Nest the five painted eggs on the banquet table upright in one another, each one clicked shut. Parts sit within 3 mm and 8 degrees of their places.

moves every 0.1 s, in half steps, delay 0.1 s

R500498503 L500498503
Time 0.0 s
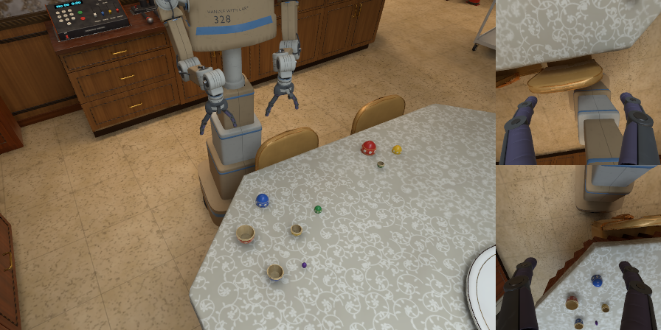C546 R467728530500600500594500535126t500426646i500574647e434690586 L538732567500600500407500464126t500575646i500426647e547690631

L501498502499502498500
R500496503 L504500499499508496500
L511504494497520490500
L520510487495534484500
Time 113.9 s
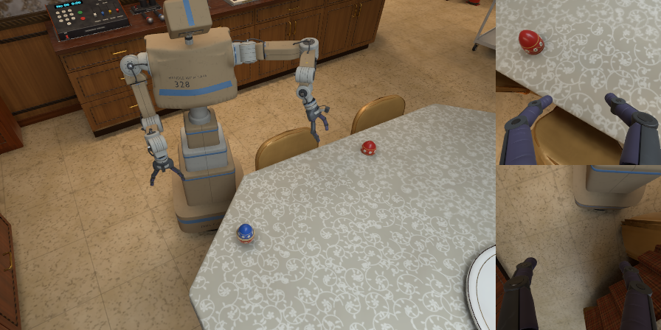C546 R405798518500600500598500522126t500426646i500574647e382760578 L589763563543587474447500415083t500550646i500451647e572690632

B481552500
B481553500
B482550501
B482548501
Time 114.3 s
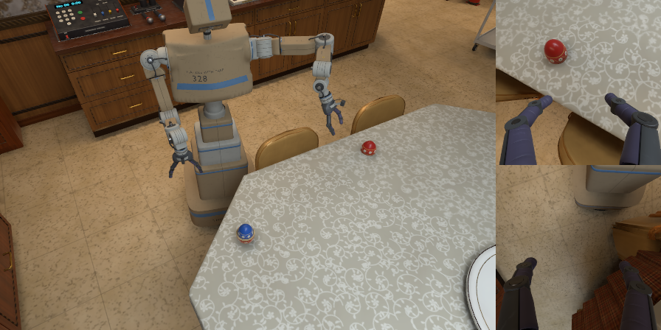C546 R425798531500600500598500522126t500426646i500574647e402760590 L610763576542587474447500415083t500550646i500451647e592690644

B484542500
B487535500
B491526501
B494516501
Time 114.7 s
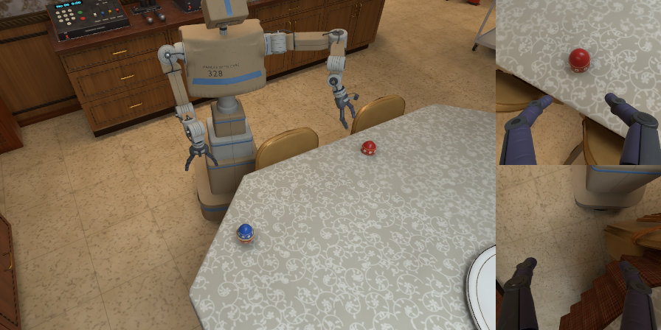C546 R442798542500600500597500522126t500426646i500574647e418760601 L627763588542587474447500415083t500550646i500451647e608690655

B497508500
hold
hold
hold
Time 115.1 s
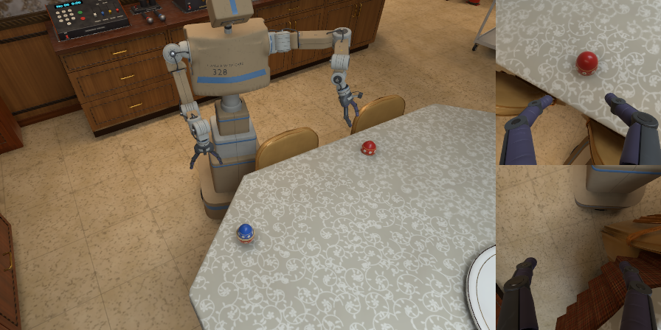C546 R446798544500600500597500522126t500426646i500574647e423760604 L630763590543587474447500415083t500550646i500451647e613690658

hold
L513504488
L527510470
L542518456
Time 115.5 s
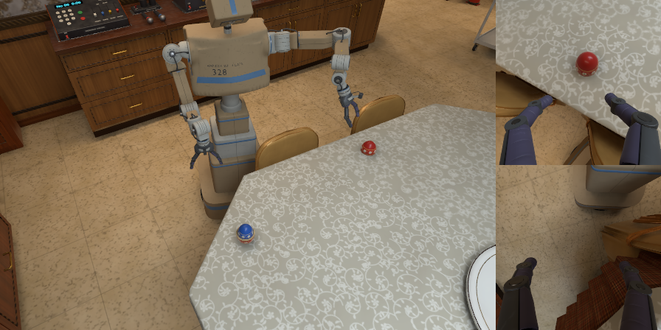C546 R446798544500600500597500522126t500426646i500574647e423760604 L632764589543587474448500415083t500550646i500451647e612690657

L550522447
L550522447
L548520451
L540518460499502498500
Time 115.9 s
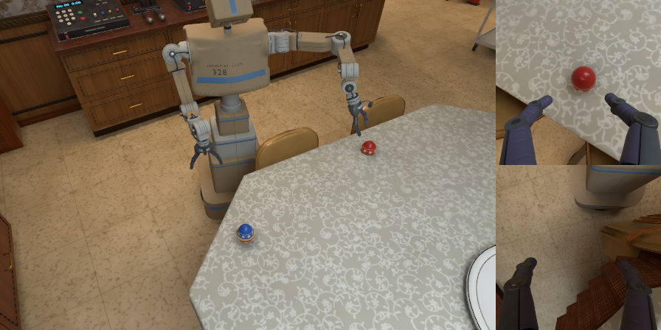C546 R446798544500600500597500522126t500426646i500574647e423760604 L642769578542587474448500415083t500550646i500451647e610691647

L532520466
L522522476
L514524485
L505520494
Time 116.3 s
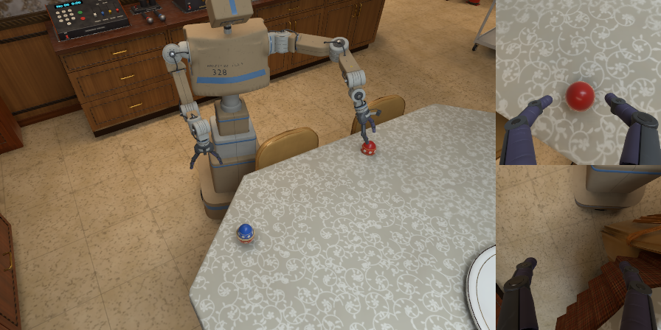C546 R446798544500600500597500522126t500426646i500574647e423760604 L650774570542587474447501415083t500550646i500451647e607694638

L500514500
hold
L497498502
hold
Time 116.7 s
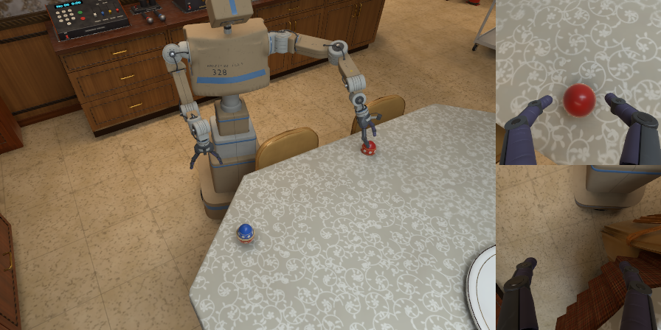C546 R446798544500600500597500522126t500426646i500574647e423760604 L651778569543587474447500415083t500550646i500451647e606697636

hold
L497502502
L497512502
L497522502
L497528502
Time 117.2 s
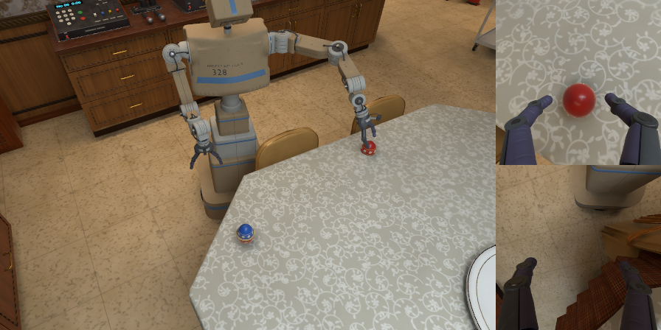C546 R446798544500600500597500522126t500426646i500574647e423760604 L651780569543587474447500415083t500550646i500451647e606697636

L497532502
L496532501
L497524502
L498514501
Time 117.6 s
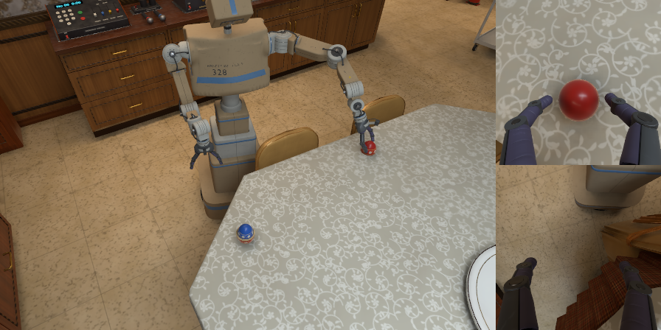C546 R446798544500600500597500522126t500426646i500574647e423760604 L651788569543587474447500415083t500550646i500451647e605702634

L497506502
hold
hold
hold
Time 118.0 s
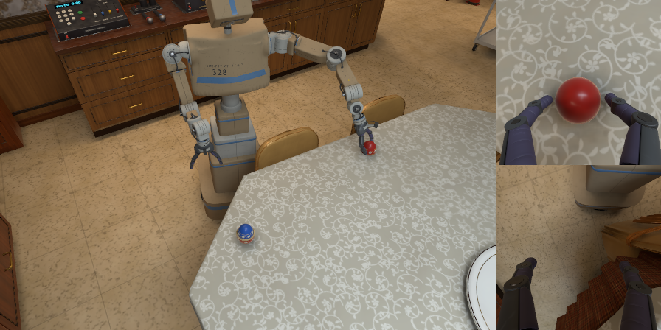C546 R446798544500600500597500522126t500426646i500574647e423760604 L651790569543587474447500415083t500550646i500451647e604703633

hold
hold
L500494503
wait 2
L497496502
hold
Lt500493500i500504500
hold
Li500504500
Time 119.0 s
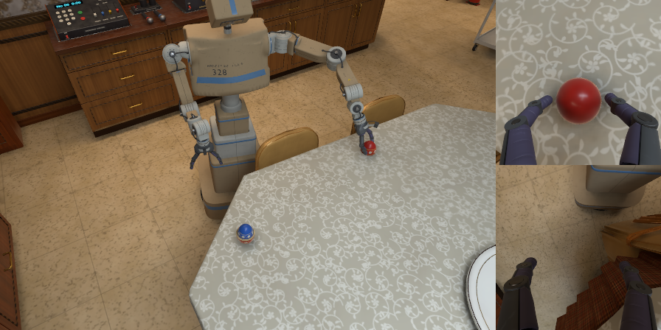C546 R446798544500600500597500522126t500426646i500574647e423760604 L651790569543587474447500415081t500549646i500451647e604703634

Li500504500
Lt500501500i500504500
Lt500496500i500505500
Li500505500
Lt500495500i500505500
Lt500496500i500508499
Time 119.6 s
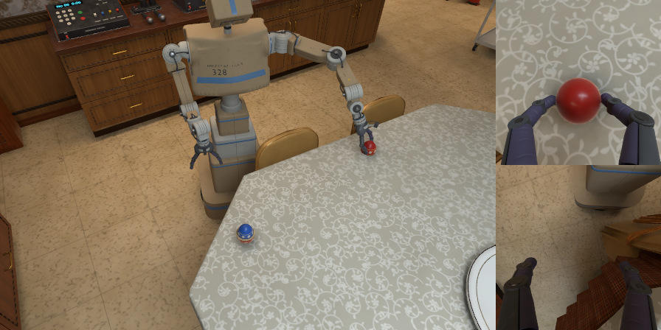C546 R446798544500600500597500522126t500426646i500574647e423760604 L651790569543587474447500415067t500542646i500458647e604703634

Lt500485498i500524496
Lt500474494i500538489
Lt500471493i500541487
Lt500469492i500542486
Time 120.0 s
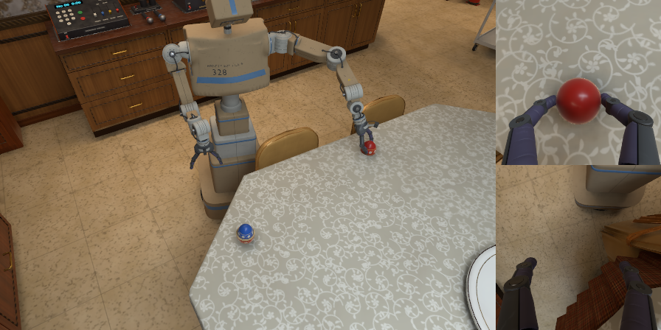C546 R446798544500600500597500522126t500426646i500574647e423760604 L651790569543587474447500415063t500540646i500461646e604703634

L497492502
L497484502i500542486
L493468508
L487452512
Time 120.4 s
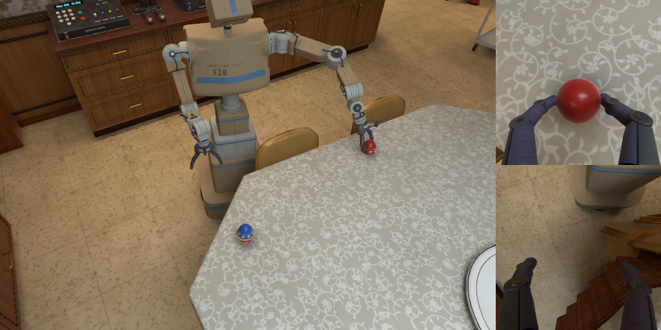C546 R446798544500600500597500522126t500426646i500574647e423760604 L651788569543587474447500415062t500540646i500461646e605702634

L479434518
L477418522
L475412524
L477416522e505458524
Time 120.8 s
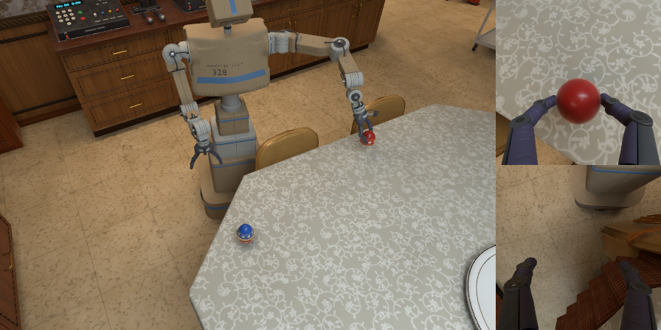C546 R446798544500600500597500522126t500426646i500574647e423760604 L647774573543586473447500415062t500540646i500461646e608695641

L482434516501500502500
L487452512
L492474506
L495490504
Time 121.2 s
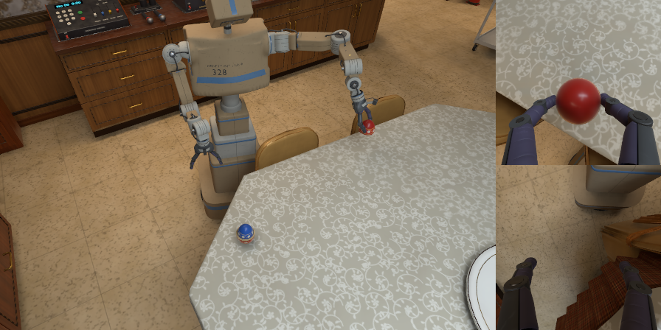C546 R446798544500600500597500522126t500426646i500574647e423760604 L644761576542587473447500415062t500540646i500461646e609688646

hold
hold
B500500499
B501497492
B503491479
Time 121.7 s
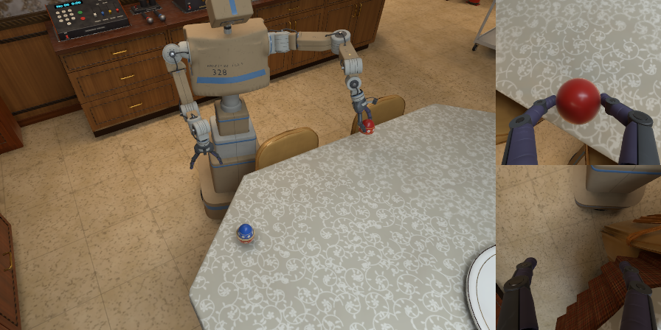C546 R446798544500600500597500522126t500426646i500574647e423760604 L644761576542587473447500415062t500540646i500461646e609688646

L494494499 B506485463
B507480450
B508476441
B509472433
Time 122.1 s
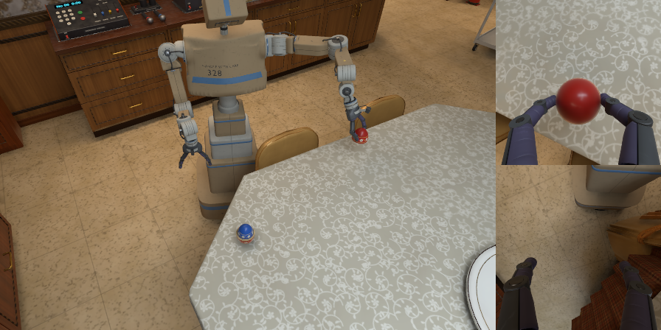C546 R429798544500600500599500512126t500426646i500574647e412760606 L629761555539587469438500421062t500540646i500461646e602688629

B510471430
B510472431
B509474436
B508476443
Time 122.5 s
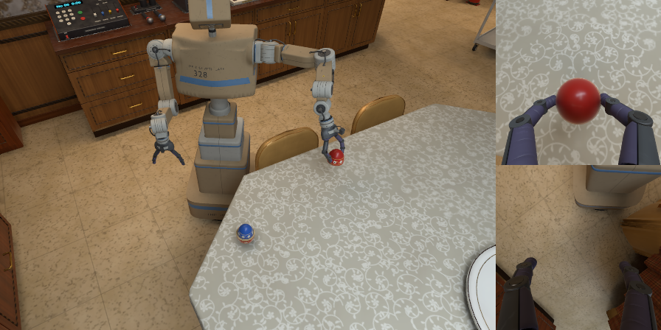C546 R394798549500600500600500491126t500426646i500574647e390761613 L592761518532587462423500436062t500540646i500461646e581688596

B506481454
B504487467
B503493483
B504498490
